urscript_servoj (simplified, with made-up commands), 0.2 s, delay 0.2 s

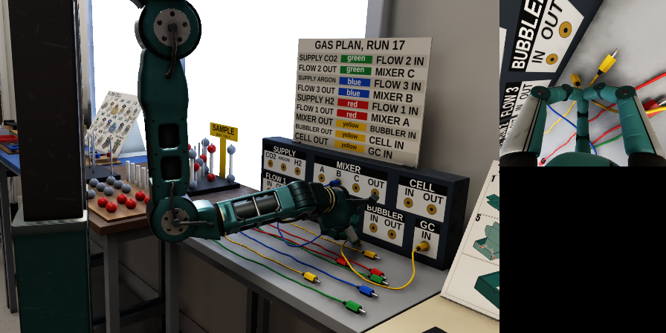R joints 0 -5 105 51 -32 129, 535 86 38, 58 27 -77, -69 -33 -64, 0, tips 0 -6 139, 7 4 140, -6 4 140. Torso joints 725. Base. Camera -50 -882 456, 31 93 -22, 95 -31 3
servoj([-0.0013, -0.0804, 1.8366, 0.8950, -0.5669, 2.2453])
rq_move(255)
set_thumb([0.000, -0.006, 0.139])
set_index([0.007, 0.004, 0.140])
set_middle([-0.006, 0.004, 0.140])
set_torso([0.725])
set_base([0.000, 0.000, 0.0000])

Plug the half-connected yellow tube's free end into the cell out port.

servoj([0.0272, -0.1585, 1.9297, 0.9095, -0.5981, 2.2344])
set_thumb([0.000, 0.006, 0.130])
set_index([-0.007, -0.004, 0.129])
set_middle([0.007, -0.004, 0.128])
